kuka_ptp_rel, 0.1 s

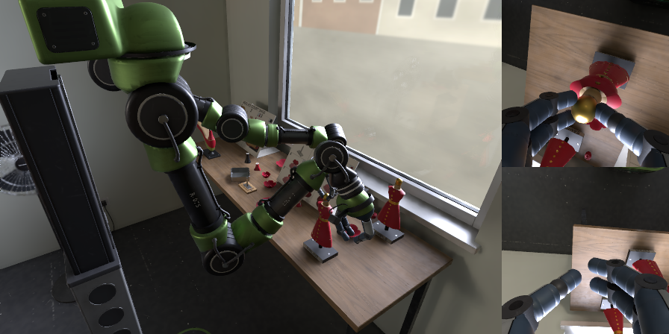R joints 16 7 127 -33 -104 -129, 477 -381 1188, 17 3 -98, -18 98 0, 7, tips 0 -13 145, 12 11 146, -12 11 147. L joints -29 55 31 -18 -100 -53, 667 -99 1080, 4 -30 -95, -16 94 -30, 16, tips 0 17 145, 12 -17 146, -12 -17 146. Torso joints 823. Base. Camera -54 -763 1737, 45 75 -49, 85 -52 -2

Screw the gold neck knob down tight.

R: GRIP(7.4)
L: PTP_REL {A1 0.02, A2 0.06, A3 -0.11, A4 -0.78, A5 4.62, A6 -10.82}
L: GRIP(1.8)
